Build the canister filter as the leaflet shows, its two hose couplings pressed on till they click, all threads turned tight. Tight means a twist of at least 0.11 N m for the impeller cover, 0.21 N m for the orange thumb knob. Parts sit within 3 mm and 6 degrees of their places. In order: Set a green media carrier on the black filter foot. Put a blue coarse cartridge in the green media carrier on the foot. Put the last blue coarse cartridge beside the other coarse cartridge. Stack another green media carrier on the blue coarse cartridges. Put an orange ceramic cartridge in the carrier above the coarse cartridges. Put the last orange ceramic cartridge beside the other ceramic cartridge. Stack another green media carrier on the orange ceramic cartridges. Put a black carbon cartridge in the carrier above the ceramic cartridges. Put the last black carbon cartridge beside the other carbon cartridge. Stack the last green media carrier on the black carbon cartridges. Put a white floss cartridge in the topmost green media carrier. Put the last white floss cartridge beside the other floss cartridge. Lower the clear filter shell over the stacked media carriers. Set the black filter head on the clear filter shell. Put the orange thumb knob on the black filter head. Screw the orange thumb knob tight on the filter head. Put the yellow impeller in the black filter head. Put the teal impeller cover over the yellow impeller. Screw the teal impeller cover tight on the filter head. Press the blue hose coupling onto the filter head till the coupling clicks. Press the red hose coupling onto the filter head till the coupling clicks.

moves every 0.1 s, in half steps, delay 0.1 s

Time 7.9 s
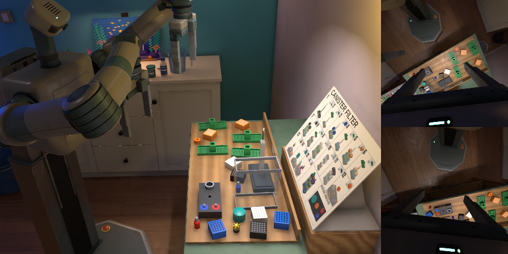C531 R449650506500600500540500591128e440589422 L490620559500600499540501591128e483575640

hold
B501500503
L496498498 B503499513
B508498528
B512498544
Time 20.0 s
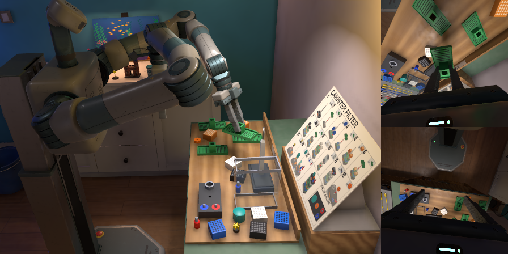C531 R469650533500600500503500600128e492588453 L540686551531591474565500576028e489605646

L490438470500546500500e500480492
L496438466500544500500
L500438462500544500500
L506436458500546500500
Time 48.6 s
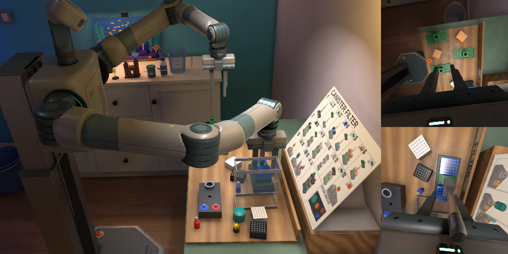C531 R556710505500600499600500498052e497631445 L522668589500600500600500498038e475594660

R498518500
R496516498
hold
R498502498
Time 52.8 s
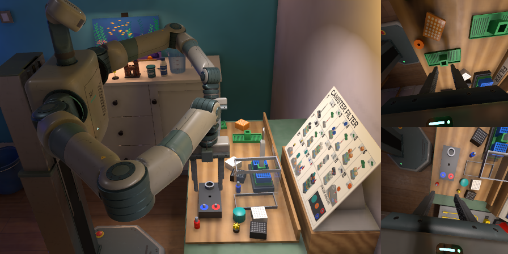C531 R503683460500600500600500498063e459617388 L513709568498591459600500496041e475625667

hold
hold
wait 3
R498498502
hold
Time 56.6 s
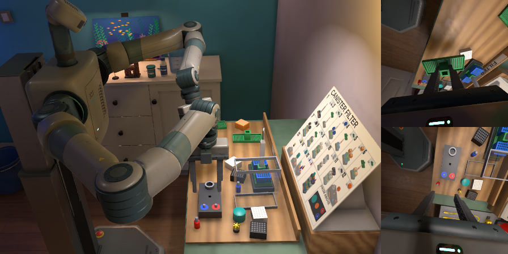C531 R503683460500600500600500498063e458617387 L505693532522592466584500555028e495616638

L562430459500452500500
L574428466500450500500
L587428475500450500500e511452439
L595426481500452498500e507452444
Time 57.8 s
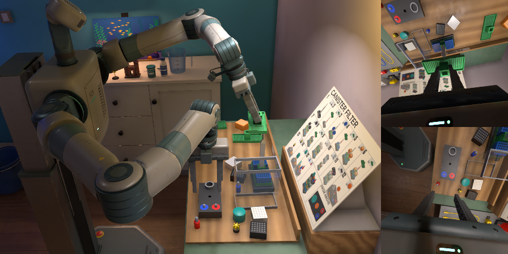C531 R503683459500600500600500498063e458617387 L552656518540592496510500600028e500594604

L524504501
L510510503500494498500
L500508502
R498498502
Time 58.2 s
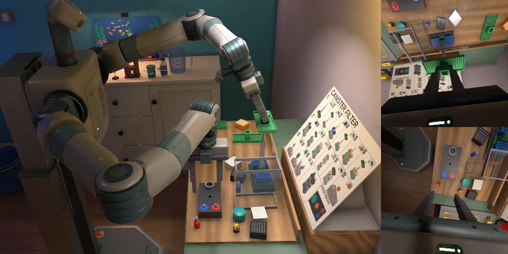C531 R502683459500600500600500498063e458617387 L557657518540592499502500600028e500594599

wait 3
L498498502
hold
L498498504
hold
hold
L496508504
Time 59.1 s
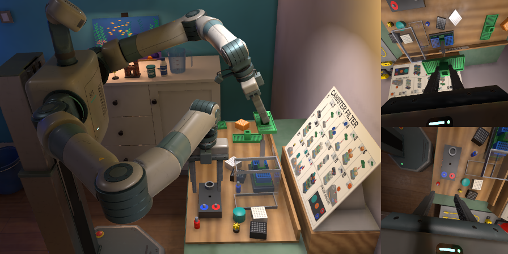C531 R503683459500600500600500498063e458617387 L557657518541591499502500600028e500594599

L496522504500500498500
L496540504
L496556502
L498564502
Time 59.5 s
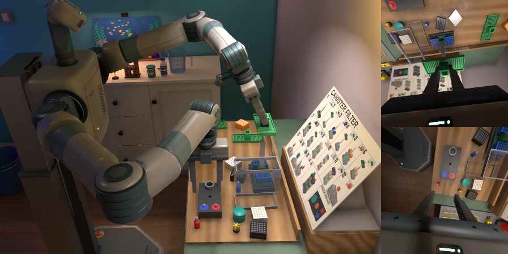C531 R502683459500600500600500498063e458617387 L557660518541591499502500600028e501596599

L498564502e508534500
L498554502
L496542502
L496536502
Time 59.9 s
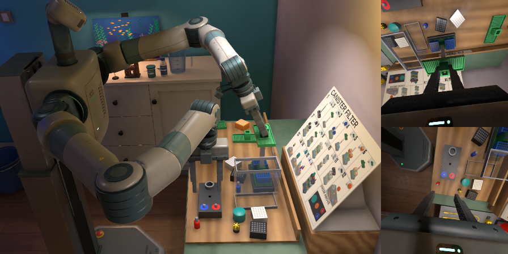C531 R503683459500600500600500498063e458617387 L557672518541591499502500600028e502602599

L496536502
L498542502
L498552502
L498566502
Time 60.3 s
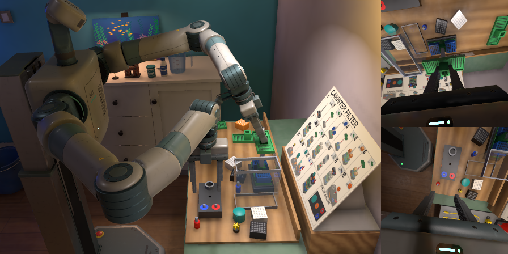C531 R502683459500600500600500498063e458617387 L557679518541591499502500600028e503606599

L498574502e506544496
L498578502e506548494
L498576502e505548490
L498566502e504544494
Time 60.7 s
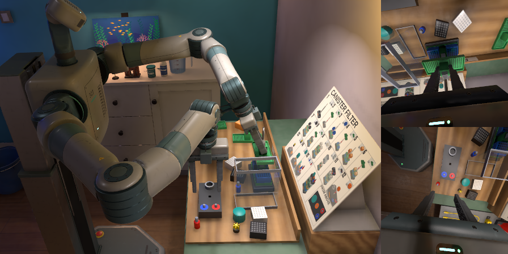C531 R503683459500600500600500498063e458617387 L557691518541591499502500600028e504613599

L498552502498500500500e504536492
L498538502
L498526502
L498514502
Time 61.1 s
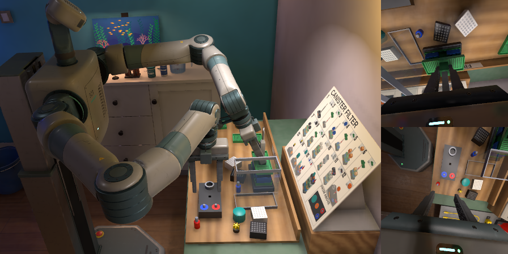C531 R503683459500600500600500498063e458617387 L557702518541591499502500600028e505619598

hold
hold
L498500502500500500510
hold
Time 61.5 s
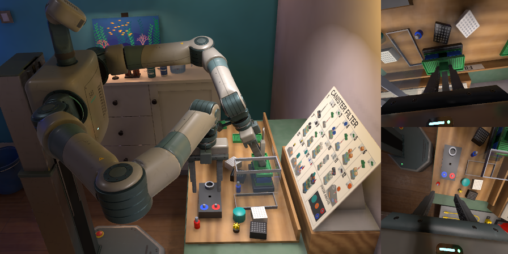C531 R502683459500600500600500498063e458617387 L557704518541591499502500600028e505621598

hold
hold
L496494502
L490484503
L484470503
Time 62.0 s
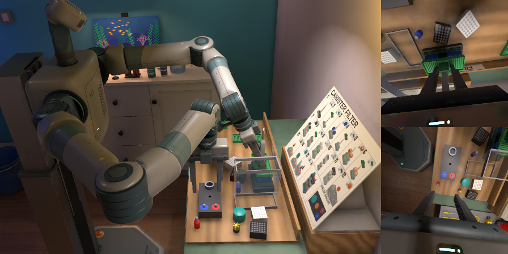C531 R503683459500600500600500498063e458617387 L557704518541591499502500600038e505621598

L478456503
L470448510500498500503
L461456530500492504500
L451472555500488508503e494476542
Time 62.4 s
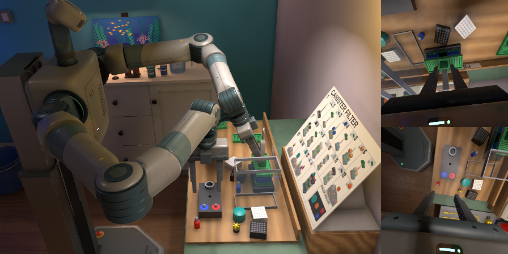C531 R503683459500600500600500498063e458617387 L554698519541591499502500600041e505617600

L440490585499480512500e491484565
L435502605499476514504e486490585
L436510621499472516500e483504595
L443516631499470518503e477506601
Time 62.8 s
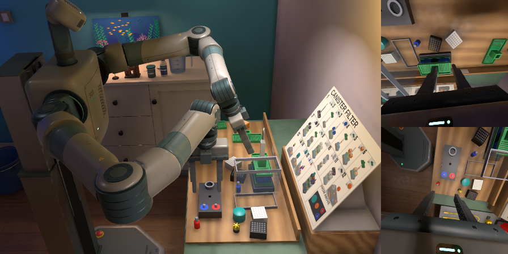C531 R503683459500600500600500498063e458617387 L545695531536593502492501600048e503613611

L459518636497468518500
L475518639497468518504
L493518641495468518500
L505518638495468518503e459516596
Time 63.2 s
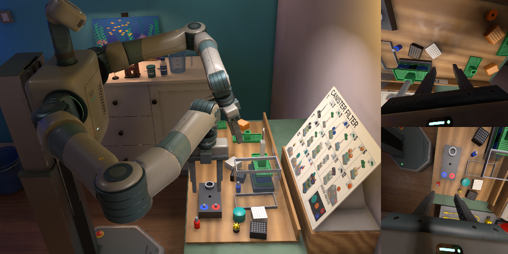C531 R502683459500600500600500498063e458617387 L537698554526596506474501596055e498615630

L517518637495468516500e458516588
L525516635495470514503e460512576
L531514633495470514500
L535516630493470514504
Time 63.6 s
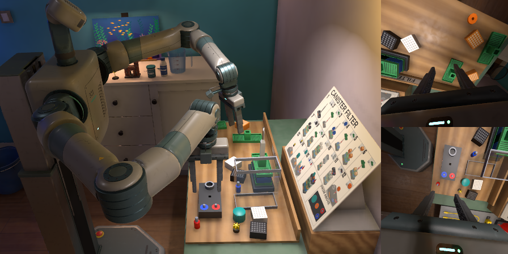C531 R503683460500600500600500498063e458617387 L540701577515599507456501590061e490617647

L539516630493470514500
L539518628493470512500
L536520616493474510500
L529522599492478508500e485518521
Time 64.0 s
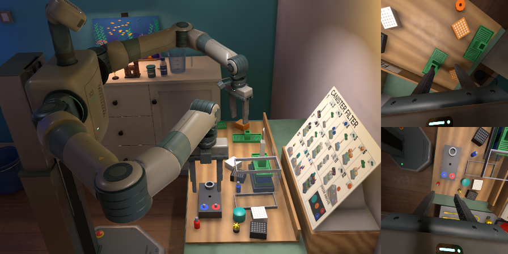C531 R503683460500600500600500498063e458617387 L546704600505600504440500580065e484621657

L520528569494484506500
L512528541498490502503
L503520518
hold
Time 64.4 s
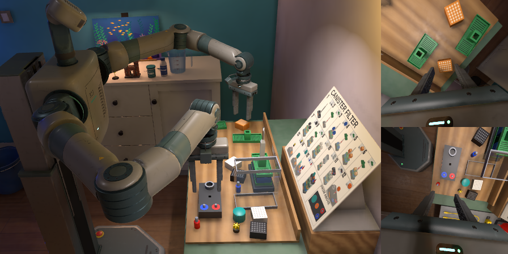C531 R502683460500600500600500498063e458617387 L551709614500600500432500573068e481624660

hold
hold
hold
hold
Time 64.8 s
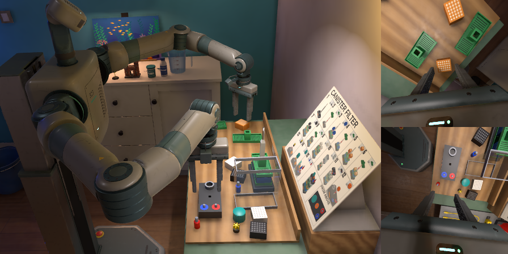C531 R503683460500600500600500498063e458617387 L551710615500600500431500573068e481625661

hold
hold
L500496496
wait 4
L498510500
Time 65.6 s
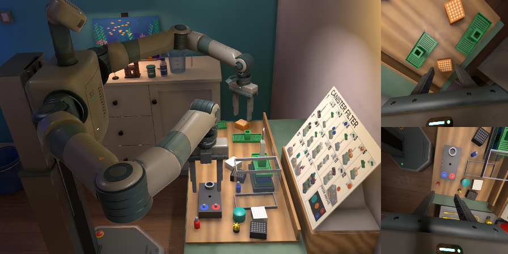C531 R503683460500600500600500498063e458617387 L551710614500600500431500573068e481625660

L498524500
L498542500
L498552500
L498550500
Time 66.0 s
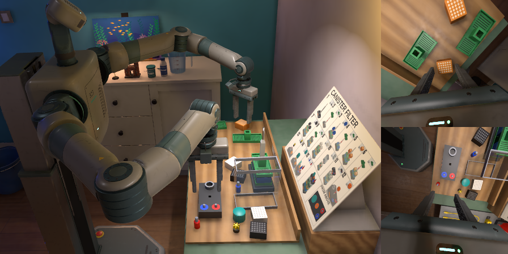C531 R502683460500600500600500498063e458617387 L551715614500600500432500573068e482627660

L498540500
L498522500
hold
hold
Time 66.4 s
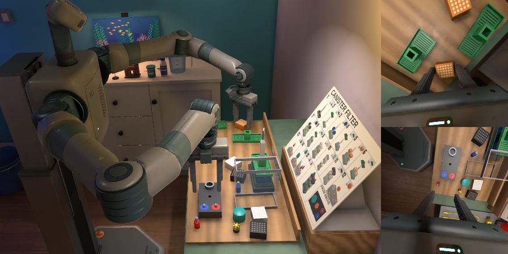C531 R503683460500600500600500498063e458617387 L551722614500600500431500573068e482631659

L498498500500500500484
hold
hold
L498498500500500500497
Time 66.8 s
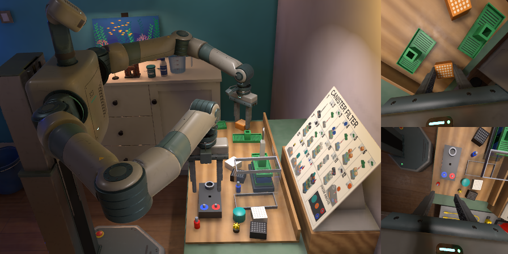C531 R503683460500600500600500498063e458617387 L551722614500600500431500573053e482631659

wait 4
L498482500
L498464496500498500500
L499438484500494500500e506468494
L500422464500490500500e513460485
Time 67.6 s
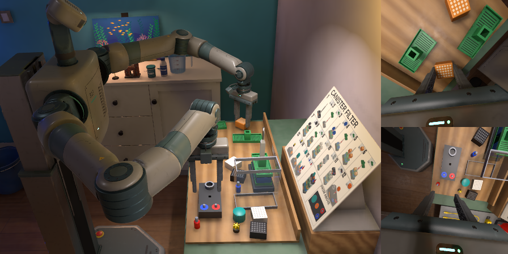C531 R503683460500600500600500498063e458617387 L551718614500600500431500572052e482630659

L503416434500484500500e524458467
L503420406500476500500e535464450
L506432386500470500500e543466434
L506444376500466500500
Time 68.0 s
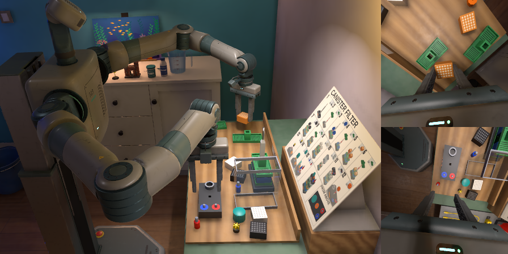C531 R502683460500600500600500498063e458617387 L552705602500600500423500564052e485623655

L505456372500466500500
L505460368500464500500
L505466366498464500500
L503470366498464500500e545484396
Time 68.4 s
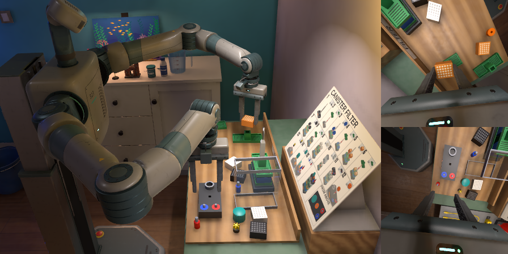C531 R503683460500600500600500498063e458617387 L553697579500600500412500547052e493618641

L505470366500464498500
L505470366500464498500
L505472366500464498500
L505472368498466500500e526490379
